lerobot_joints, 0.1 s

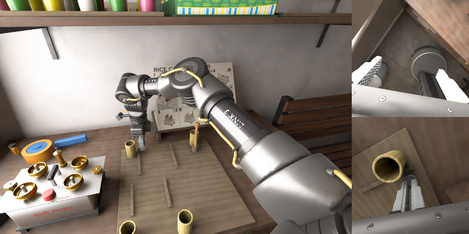R joints 106 13 -128 58 -68 31 -100, 665 -240 59, 0 0 -100, 83 -56 0, 7. L joints -9 135 30 126 -72 44 155, 361 395 281, 0 0 -100, 10 -99 0, 110. Torso joints 602. Base. Head -34 32. Camera 125 -51 540, 70 -48 -53, -56 -83 0
{"right_j1.pos": 106.1, "right_j2.pos": 12.6, "right_j3.pos": -128.0, "right_j4.pos": 58.2, "right_j5.pos": -68.1, "right_j6.pos": 31.0, "right_j7.pos": -99.6, "right_grip.pos": 6, "left_j1.pos": -8.8, "left_j2.pos": 134.7, "left_j3.pos": 30.0, "left_j4.pos": 125.6, "left_j5.pos": -71.8, "left_j6.pos": 43.9, "left_j7.pos": 154.7, "left_grip.pos": 100, "t1.pos": 601.7, "forward.pos": 0.0, "left.pos": 0.0, "turn_left.pos": 0.0, "pan.pos": -34.4, "tilt.pos": 31.7}

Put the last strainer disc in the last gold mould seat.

{"right_j1.pos": 110.8, "right_j2.pos": 11.1, "right_j3.pos": -128.4, "right_j4.pos": 57.7, "right_j5.pos": -71.4, "right_j6.pos": 35.0, "right_j7.pos": -101.4, "right_grip.pos": 0, "left_j1.pos": -8.8, "left_j2.pos": 134.7, "left_j3.pos": 29.9, "left_j4.pos": 125.5, "left_j5.pos": -71.8, "left_j6.pos": 43.9, "left_j7.pos": 154.7, "left_grip.pos": 100, "t1.pos": 601.7, "forward.pos": 0.0, "left.pos": 0.0, "turn_left.pos": 0.0, "pan.pos": -34.4, "tilt.pos": 31.7}
